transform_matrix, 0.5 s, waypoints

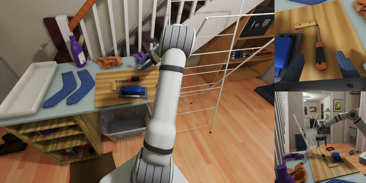R 557 -290 125, 35 67 -65, 88 -47 -1, 61. Camera -7 106 567, 60 -38 -70, -53 -85 0
matrix: 0.318 0.880 0.352 0.557 0.571 -0.474 0.670 -0.290 0.757 -0.012 -0.654 0.125; gripper: 0.061

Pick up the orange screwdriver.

matrix: 0.288 0.897 0.336 0.563 0.576 -0.443 0.687 -0.289 0.765 -0.004 -0.645 0.113
